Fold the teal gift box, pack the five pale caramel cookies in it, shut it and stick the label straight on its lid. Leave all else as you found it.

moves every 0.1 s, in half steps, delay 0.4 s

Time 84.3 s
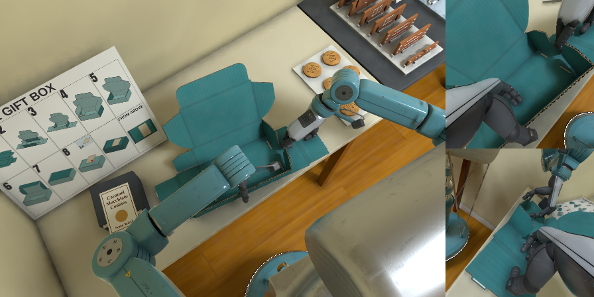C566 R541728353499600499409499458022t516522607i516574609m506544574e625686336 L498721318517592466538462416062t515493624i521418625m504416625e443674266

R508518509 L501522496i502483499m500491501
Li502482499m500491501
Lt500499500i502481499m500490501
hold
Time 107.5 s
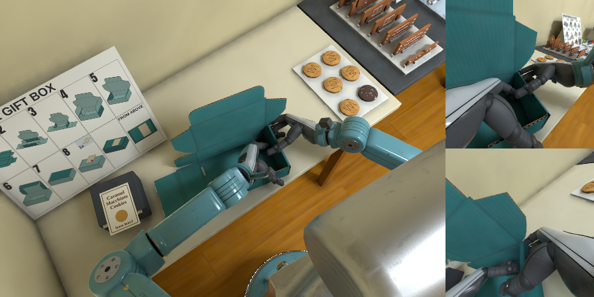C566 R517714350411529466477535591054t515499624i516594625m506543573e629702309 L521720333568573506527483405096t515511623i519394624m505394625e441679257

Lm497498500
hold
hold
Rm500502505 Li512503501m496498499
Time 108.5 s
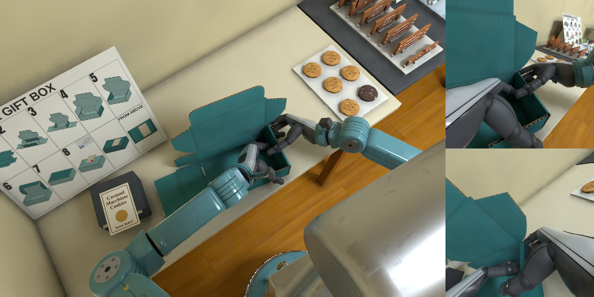C566 R517714350411529466477535591054t515499624i516594625m506543574e629702308 L521720333568573506527483405096t516508623i521394624m505394625e441679257

hold
Lt499499500
Lm497499500
Lm496499501
Lm497500501
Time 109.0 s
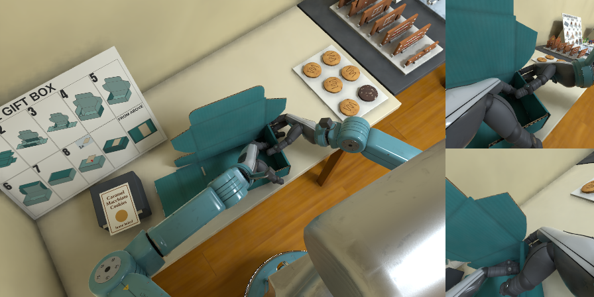C566 R517714350411529466477535591055t515499624i516594625m506543574e629702308 L521720333568573506527483405096t516508623i521393624m504393625e441679257

Li510505502
Rm500500505
L520498498503508497500m499501500
R486500491 L523496498504506498500t501499500i508504501
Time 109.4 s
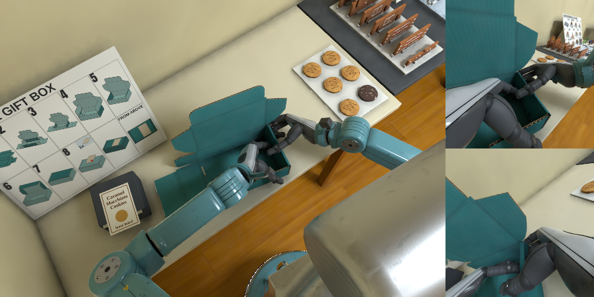C566 R517714350411529466477535591054t515499624i516594625m506543574e629702309 L521720333568573506527483405096t515508623i522394624m503393625e441679257

L526496500
R486500489 L526496503503508497500t501499501i507503501
Rm500502506 L526496503m500500501
L527496502m501500500
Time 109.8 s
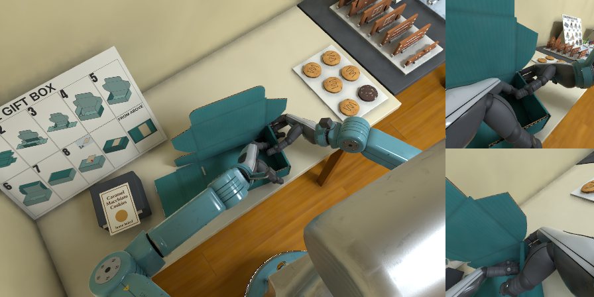C566 R517715350411529466477535591054t515499624i516594625m506542574e629702308 L521720334567574508528484405096t515508623i523395624m502393625e441679257

L526498500498512496500i508502501m502500500
L521500499497514495500t500499500
L520502498498516496500
Rm501501506 L520502498498514496500
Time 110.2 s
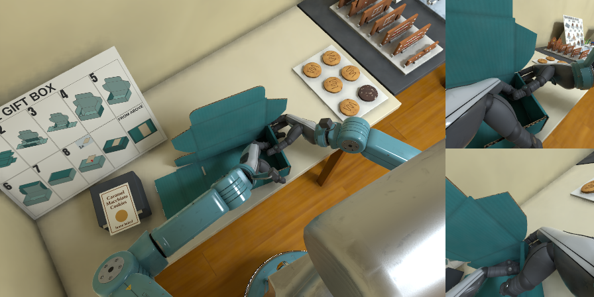C566 R517714349411529466477535591054t515499624i516594625m506543573e629702308 L522720334567574509529485406096t516508623i522395624m502393626e442680257

hold
Rm500500506
hold
hold
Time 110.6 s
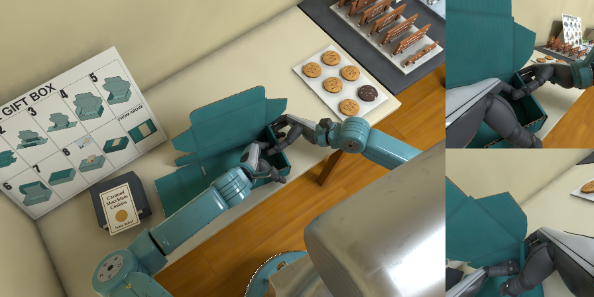C566 R517715349411529466477535591055t515499624i516594625m506543573e629702308 L522720334567574506527483405096t516507624i521394624m504394626e442680258

hold
Rm500500507 Li508505502
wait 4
Rm499500507
Li508506502
hold
Rm499500506 Lt500502500
Lt500504500
Lt499504500
Lt499503499i508507502
hold
R486500491 L518502500
R491498492 L515504497
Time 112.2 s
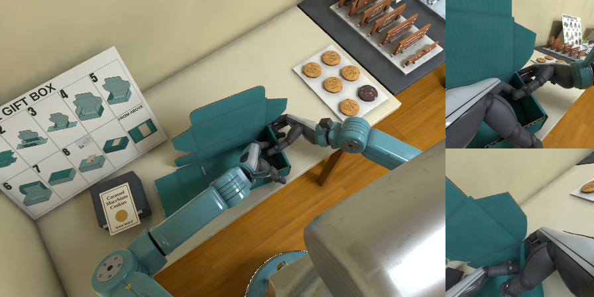C566 R517715350411530466477535591054t515499624i516594625m506543574e629702308 L522720334568573507527483405096t516510623i521393624m504394626e442680258

R494498495m501500506 L511504496498514496500
R495500496 L508502494t500499501
R496500499 L508504494495514496500i506507503
L506504492492514494500i505508503
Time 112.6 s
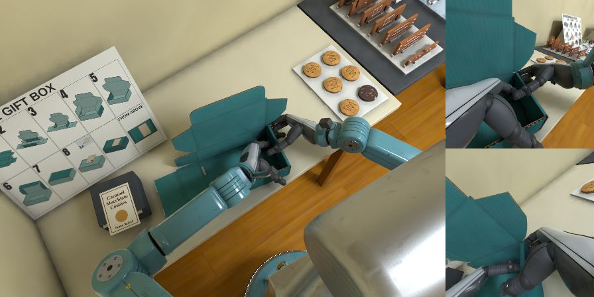C566 R517715350411529466477535591054t515499624i516594625m505543574e629702308 L522720334568573507527483405096t515513623i521393624m504394626e442679258

L506508492489516494500i504509503e492474516
L509510492489516494500m499502500e493474521
R495498503496502499500 L510512490491514495500t499497501i502508503m498503501
R497496513490508497500 L512512492493510496500i502507502m497504501
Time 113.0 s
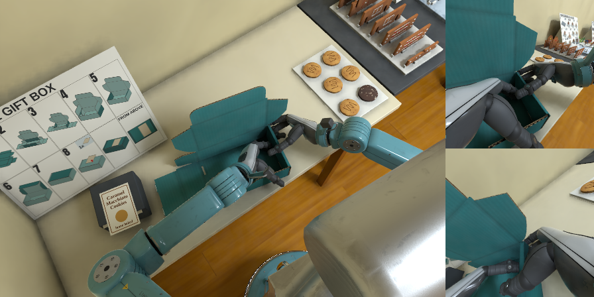C566 R518714349411529466477535591054t515499624i516594625m507542575e630702308 L521720333569573503524482405096t516514622i524393624m505393625e441678258

R508492525485510496500 Li501506502m497505502
R526490532483508496500 Lt498497501m496506502
R542490534484504494500m500501499 Lt498497501i500503501m496507502
R547494528487500497500m500501496 Lm495508502
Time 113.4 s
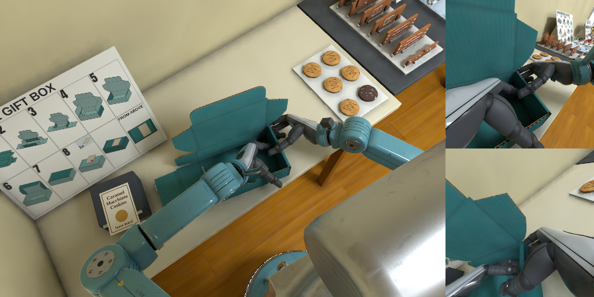C566 R518714350410529466478536590054t515499624i516594625m507542576e630702308 L520720332570571496518478404096t516514623i524395625m506390624e439674260

R536496519m500501496 Lt498496501i499500500
R516498508497500500500m500500497 Li499499500m494508502
R503500503 Li499498499m494508501
Li500497499m494509501
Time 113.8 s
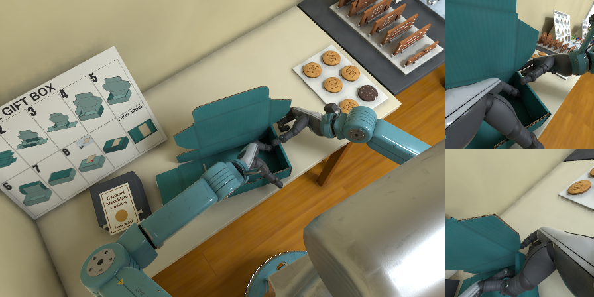C566 R521713355409528468484546587054t515499624i516594625m506543579e632700311 L521720332571570495516477404096t516513623i524399626m507390625e439674260

Li500495498
Li500494498
R500500500 Li500494498m495508502
R501500498 Lt499499500i500493498
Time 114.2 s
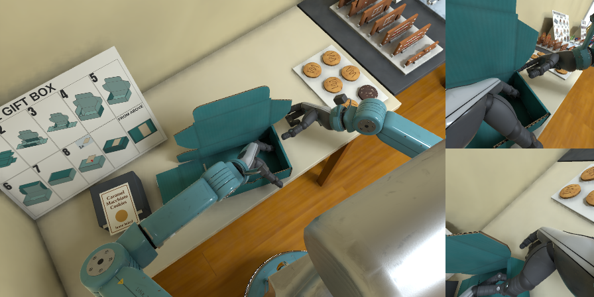C566 R527712358410527467484550585055t515499624i516594625m506544575e636697313 L522720332571570495515478404096t515511623i522399626m505391625e439673260

hold
Li501496499
L502514494
Lm495507502
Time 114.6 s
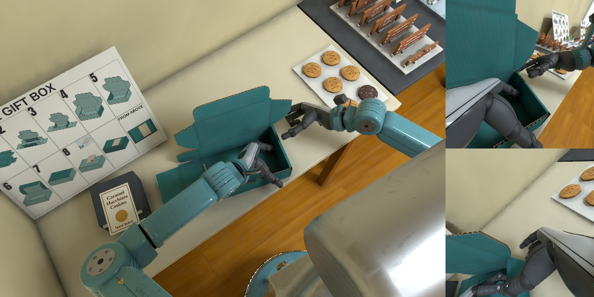C566 R527712358410527467484550585055t515499624i516594625m506543575e636697313 L522720332571570495514478404096t515511623i521396625m504394625e439673260

Lt500499500i501500500
hold
Lt500498500i502500500
Lt501497500m495506501
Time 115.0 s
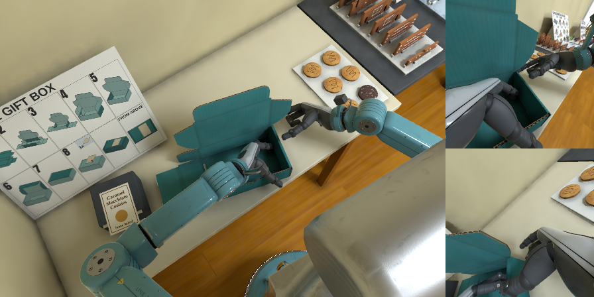C566 R528712358410528467484550585055t515499624i516594625m506543575e636697313 L522720332571570495515478404096t515511623i521392623m504394625e439673260

Li502500500
Lm494505501
hold
Lm494504501
hold
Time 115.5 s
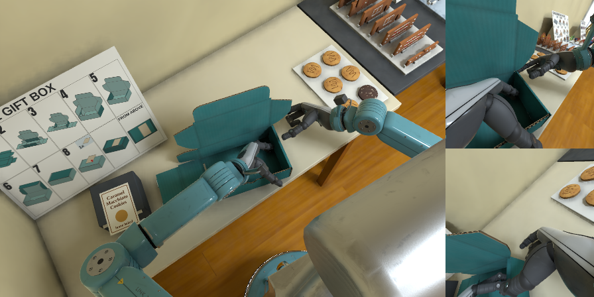C566 R528712358410528467484550585055t515499624i516594625m506543575e636697313 L522720332571570495515478404096t515509623i521393624m505395626e439673260

Li501500500
Lt499502501m494503501
Lt499504500
Lt499503500
Lt500501500
R501500498503498500500t500504500i499495498 Lt500498501
R509498495512492502500t501507497i500489489 Lm494504500
R516494490522486502500t500510490i500486483 Lt500498501m494503500
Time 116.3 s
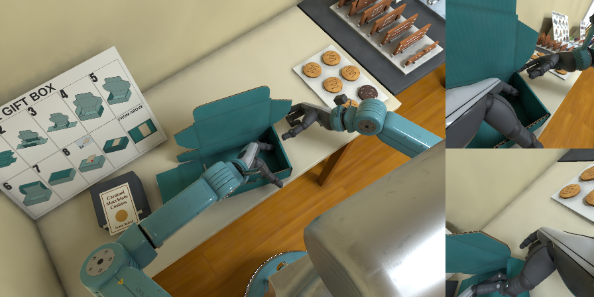C566 R528712358410528467484550585055t515499624i516594625m506543575e636697313 L522720332571570495514478404096t515514622i521394624m504394626e439673260

R521492487526482503500t501512483i501489486 Lt500497501
R524492486530478504500t500509486i501490493
R524492486532478503500t501510491i502490498
R526490485530478504500t501510497i501494500 Lt500497501
R524490483530478504500t501510499i500495500
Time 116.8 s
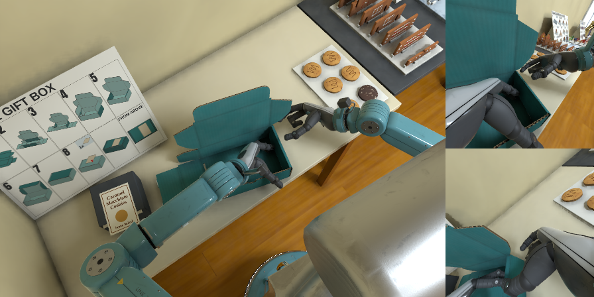C566 R530711356411530464479543588040t515507621i515581615m506543575e639695313 L522720332571570495514478404096t515514622i521395624m504394625e439673260

R523492485530478504500t500503499i500496499m500500499
R520492485530478504500t499495500i500499500m499500500 Lt499497501
R517494488532478503500t500499500i500499500m499500500
R509496492533478504500t501503500
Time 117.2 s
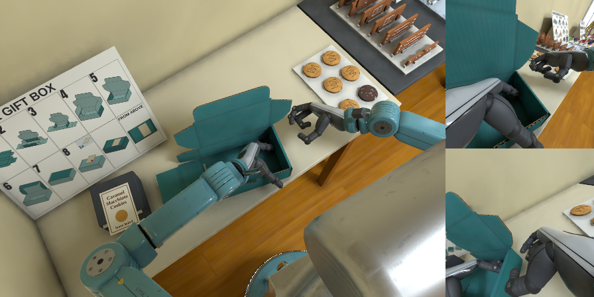C566 R535710352417537458463521591021t517520607i517569608m506543575e648687316 L522720332571570494514478404096t515513623i521394624m504394625e439673260

R502496494532478505500
R501496493530478504500t500503499i500497499m501500500 Lm494504501
R501498493532476503500t501509497i502490496m501500497
R502498494532476503500t500501500i500501500m501500500
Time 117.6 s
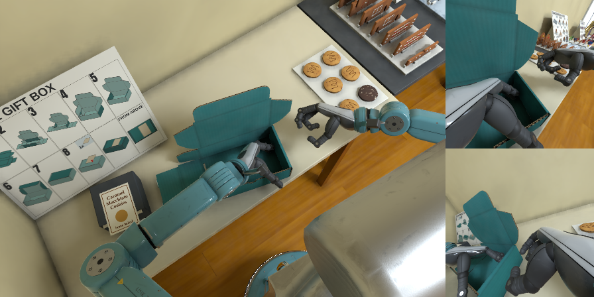C566 R539708349422544455451502587018t516522606i517567608m506543574e654677320 L522720332571570494514478404096t515513623i521394624m504394625e439673260

R502498494530478504500m500500501 Lt500497501
R502498494532478505500
R502498494533478504500 Lt500496501
R501498493532478503500
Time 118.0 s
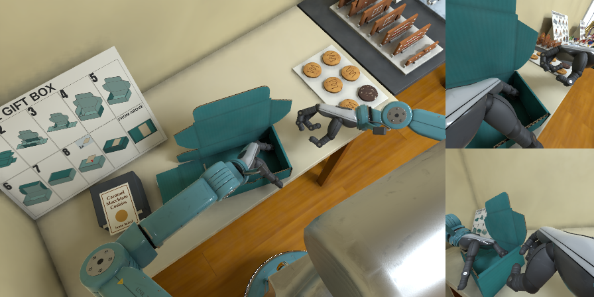C566 R541708347429554454436478573010t517528605i518563606m506543573e653680318 L522720332571570494514478404096t515513623i521394624m504393625e439673260

R499496494532478503500 Lm494504502
R498498496532478503500
R493500496530478504500 Lt499499500
R486502499530478504500 Lt499500500i502499499
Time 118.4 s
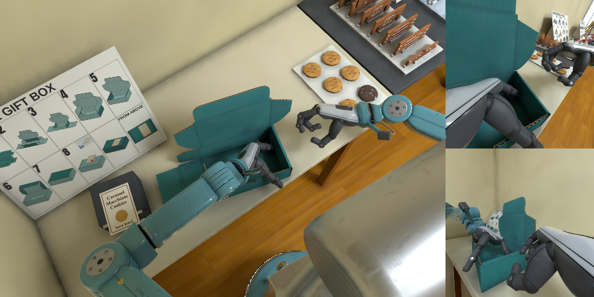C566 R541707346435563457426460554013t517527606i517567608m506543574e650685316 L522720332571570494514478404096t515512623i521394624m504393625e439673260

R479502501530478504500
R477504502532480503500 Lt499501500
R477504502532480503500 Lm494503500
R477504502532478503500 Lt500499500i501497498m494502500
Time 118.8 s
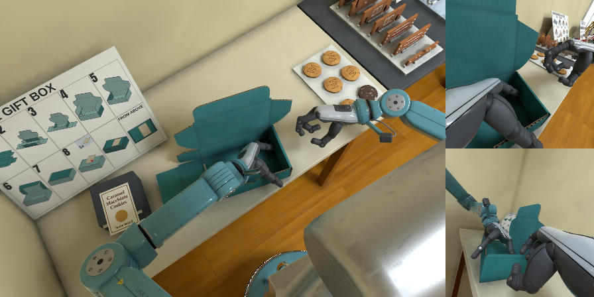C566 R541707345440571463420448530013t517527606i517567608m506543574e647687317 L522720332571570495514478403096t515510623i521395624m504394626e439673260

R476504501530478504500
R476504501530478504500 Lt500498500i501496498
R473508501526482503500 Li501495497
R461514504517488501500 Li501494497
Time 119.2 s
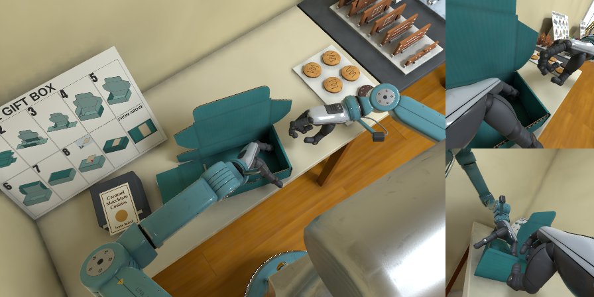C566 R536708345443577471419442504013t517527606i517567608m506543574e641690320 L522720332571570495515478403096t515513623i521396625m504394626e439673260

R456522503508494499500 Lt500501500i501494497
R469530500 Lt500502500i501493496
R486528499
R497516500 Li501493496
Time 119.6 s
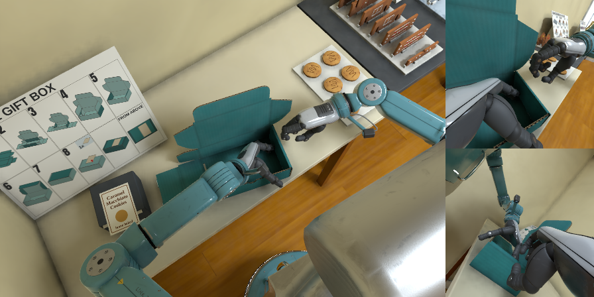C566 R531709346445581480422442478013t517527606i517567608m506543574e633692324 L522720332571570495514478403096t515511623i521396625m504394625e439673260

R499506502
Li502494497
Lt500498501i502494497
L502514494494500501500
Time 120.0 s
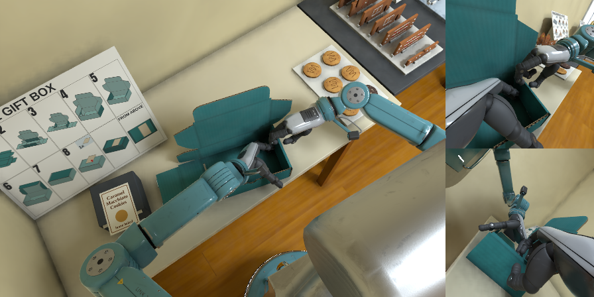C566 R524715346446582481422443474013t517527606i517567608m506543574e627694325 L522720332571570495514478403096t515513623i521394624m504394625e439673260

R497500500 L502510491500502503500
R496500499 L503506490505500504500t501497501
R496500499 L505504491505498504500i501496498
R497500497502500501500 L508502494503496503500i501497498m497503500
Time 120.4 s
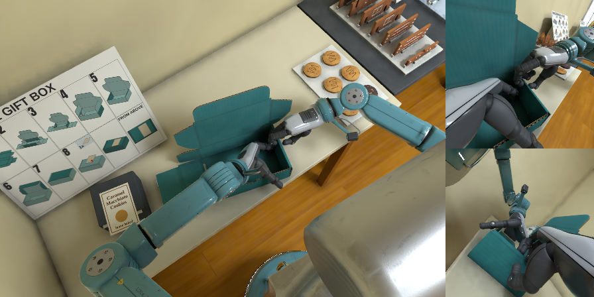C566 R524716346446582482422443474013t517527606i517567608m506543574e626695325 L522720332571570494514478403096t515514623i521392623m504393625e439673260

R498500499 L511500499502494501500t499500500i501498498
L513498503502496501500t499502500m498501500
R497500500 L515498504502498501500i501498498m501500500
L515498504i502498498m502499500
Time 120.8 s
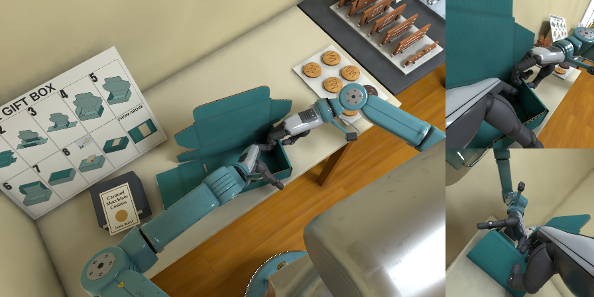C566 R523716346446582481422443474013t517527606i517567608m506543574e626695325 L522720331569572498515483403096t516511623i521390623m501394626e439675258

Rt500501500 L515498504501500498500m504498500
R494502498 L516500503m504498500
L516500503i505497499
L514500501498506499500
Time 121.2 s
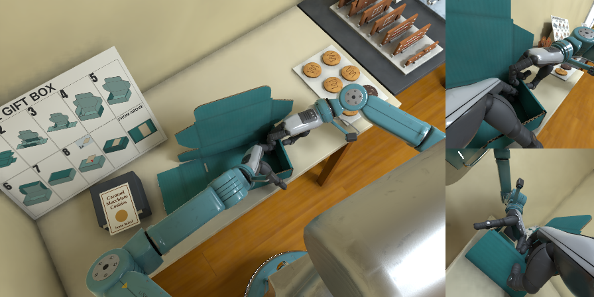C566 R523715346446582482422443474014t517527606i517567608m506543574e626695325 L524720331568573502519485403096t515512623i520391623m499396626e441678258

R493502496t500502500 L513504500497508497500i506498499
L511504499497510497500
Rt500503500 Li507500500
hold
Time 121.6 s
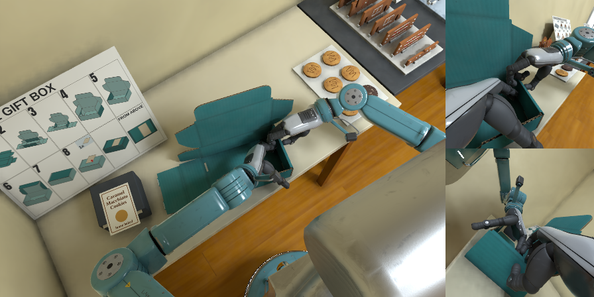C566 R523715346446582482422443474014t517526606i517567608m506543574e626695325 L525720332568573504521485403096t515512623i518392623m504394626e442679259

Li508500500
Rt500504500 Li508500500
R494504495499500502500 Li509501500
R495510496498502506500 Li509501500
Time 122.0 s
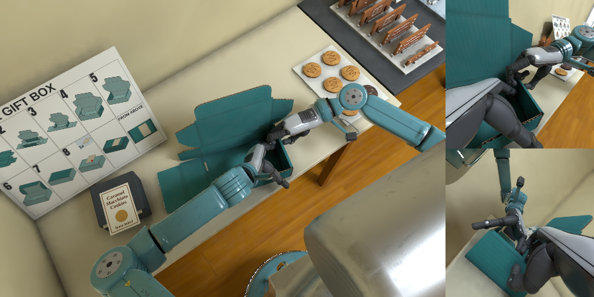C566 R523715346446582482422443474014t517526606i517567608m506543574e626695325 L525720332568573502519484403096t515512623i518391622m504394626e442678259

R497514497495502509500t501505500 L511502499497512497500i509501500
R497516497495502509500 L513502497
R495516496496500507500 L511504496495512496500
R494520495 L512504495494512495500
R494522495499498502500t501503502 L511504496494512495500
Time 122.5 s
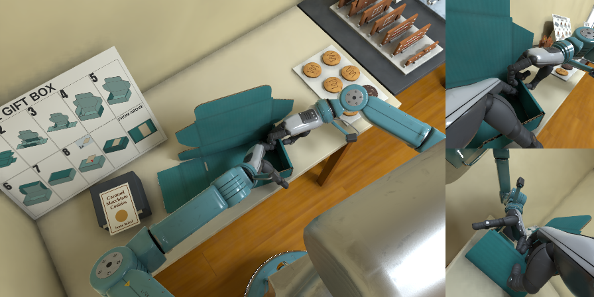C566 R524716346444581482423441475014t517526606i517567608m506543574e626695324 L525720332568573501519484403096t515512623i521391623m504394626e442678259

R494524495t501502502 L514506496495512496500i506502500
R492526494 L514506496i506503501
Rt500502502
R492524494t500502502m499499504 Li505503501
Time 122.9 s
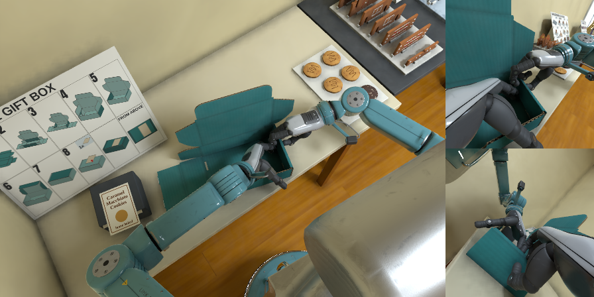C566 R524717346440578482426437476012t517528605i517567608m506544573e626697322 L524720332569572498517481403096t515512623i522390623m504394626e441676260

Rm499499505 Lm499499500
Rt500501501 Li504504501
Rm500498506 Li504504501
Li504504501
R492524494 L515506494496510499500i504505501m499499499
R495526493498500496500 L511506493494512498500i504505501
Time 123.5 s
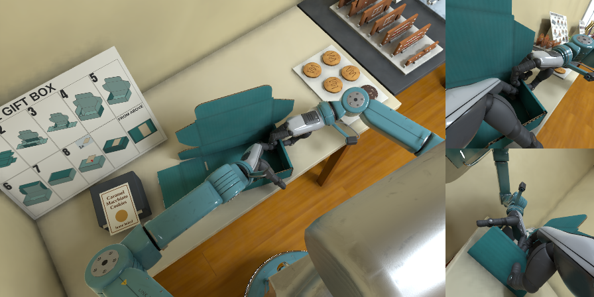C566 R524717347439578482426437476012t518528607i517567608m506544571e626697321 L524720332569572496515481403096t515512623i522390623m504394626e440675260

R497528495498500493500m500499506 L506508492
R498530496498500493500t500500501 L505508491494510498500i504504501
R499532494498500493500m500499507 L504508493494510498500m498501501
R499532494499498492500t500499500 L502508494494508498500
Rt500499499 L504508495494506498500m497504502
R497532495m501498507 Li502499499m496505502
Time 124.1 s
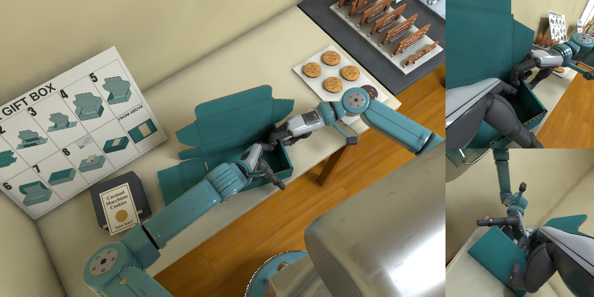C566 R524717347440578483425438476012t518528607i517567608m506544572e627697322 L523720331570572494512480403096t515512623i522393624m505392624e440674260

Li502497498
Rm500497507 Li502496498m495506502
Li502495498
R497534495 Li502495497m495507502
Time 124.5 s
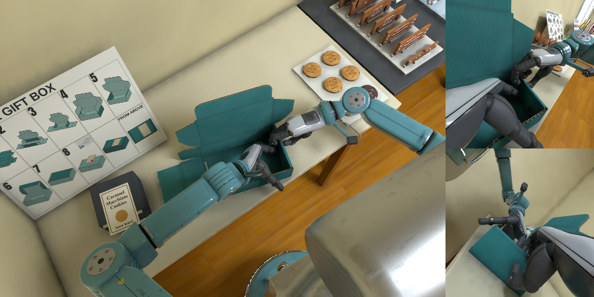C566 R525717347442580484424440476013t518528607i517567608m506544573e627696322 L523720331570571491509479403096t515512623i523396625m506390624e439673261

Li502494497m495508502
Rm500498506 L507510495493504499500i502493497m495509502
L505512494491506498500i502493496
R498528496 L505514494490506497500i502493496m495510502e500488513
R499514494 L507514495i502493496
R507498498497500495500 L507516495490504500500i502492496m495511502
R524486502e524482509 L508516494i502492496
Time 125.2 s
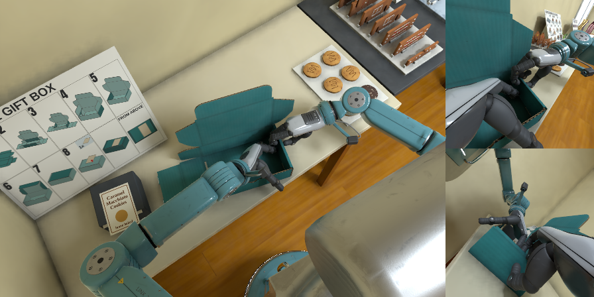C566 R525717347442580484424440475013t518527607i517567608m506543574e627696322 L523720330570571491509479403096t515512623i522395625m505390625e439673261

R544482510498500496500m500499503 Lm495510502
R564490517497502495500i500499500m500502496
R564508519489504494500m500503495 Li502494497
R544522516482510490500
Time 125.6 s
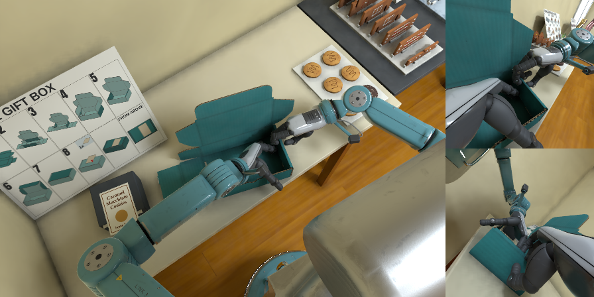C566 R526716347444581483422442476012t518527607i517567608m506541579e628695323 L523720331570570489507478403096t515512623i521393624m505393625e438671262

R525530513476514485500m500501498 Li502495497
R517532514473516483500 Li502495497m494506501
R512526517473516483500
R499516520473516483500 Li502496497m494505501
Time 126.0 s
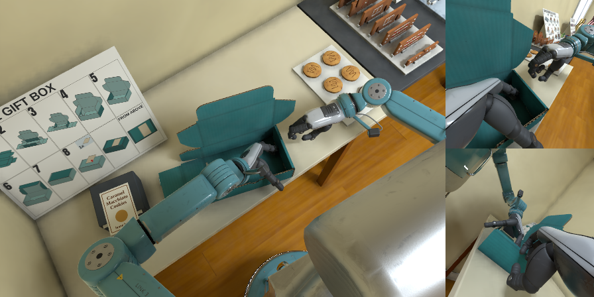C566 R539716350447583481419444481013t518527607i517567608m506543575e637691323 L523720331570570488506477403096t515512623i521391623m505395625e439671262

R488508524473516483500
R485504524471516484500
R483502527474516484500 Li502496498m494504501
R476502529477514487500
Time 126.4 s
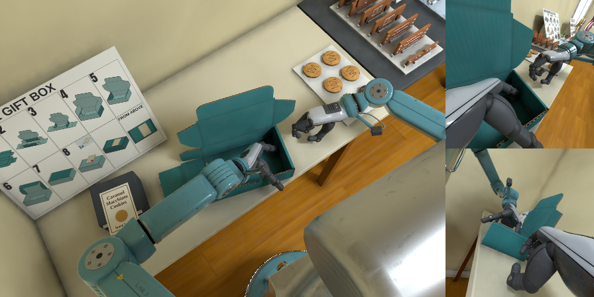C566 R542721352454584471413451499013t518527607i517567608m506544574e638689323 L523720331570570488506477403096t515512623i521391623m505395625e439671262

R466502529480512489500 Lt501500500
R456502528485510490500 Li502497498m493503501
R451500522491506492500 Li502497498
R454500506 Li502497498
